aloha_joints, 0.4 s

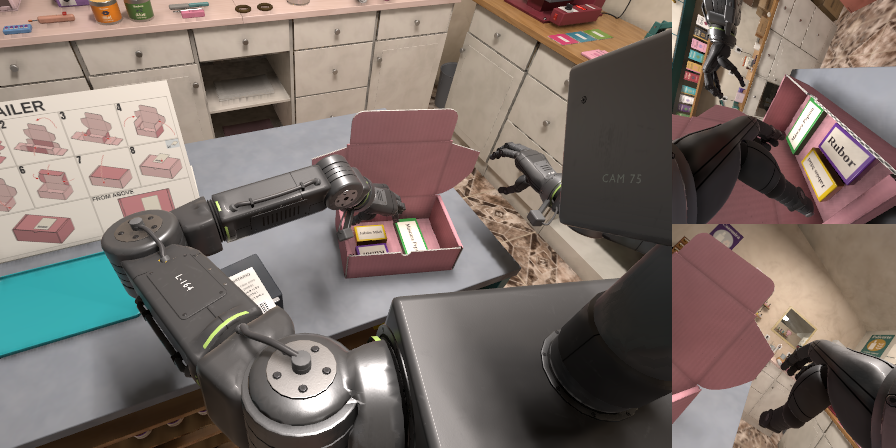R joints 33 74 -47 130 -2 -36 80, 532 -229 175, 63 21 -74, 73 16 67, 58, tips 13 4 105, 17 74 105, 4 74 105, -11 75 103, -23 76 91. L joints 72 43 -82 114 67 -48 -21, 493 33 95, 39 0 -92, -5 100 -2, 79, tips 13 6 105, 18 -86 105, 3 -85 105, -10 -85 102, -23 -82 89. Torso joints 736. Base. Camera -29 213 685, 65 -12 -75, -13 -99 5
[1.255, 0.742, -1.436, 1.986, 1.168, -0.840, -0.363, 0.98, 0.013, 0.006, 0.105, 0.018, -0.086, 0.105, 0.003, -0.085, 0.105, -0.010, -0.085, 0.102, -0.023, -0.082, 0.089, 0.572, 1.289, -0.821, 2.266, -0.027, -0.631, 1.391, 0.71, 0.013, 0.004, 0.105, 0.017, 0.074, 0.105, 0.004, 0.074, 0.105, -0.011, 0.075, 0.103, -0.023, 0.076, 0.091, 0.736, 0.000, 0.000, 0.000]

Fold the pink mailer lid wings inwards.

[1.004, 1.012, -1.235, 2.272, 0.685, -0.661, 0.159, 0.97, 0.013, 0.006, 0.105, 0.018, -0.085, 0.106, 0.003, -0.086, 0.105, -0.010, -0.086, 0.102, -0.023, -0.085, 0.088, 0.379, 0.935, -0.677, 2.157, -0.647, -0.893, 1.697, 0.71, 0.013, 0.004, 0.104, 0.017, 0.074, 0.105, 0.004, 0.074, 0.105, -0.011, 0.075, 0.103, -0.023, 0.076, 0.092, 0.736, 0.000, 0.000, 0.000]
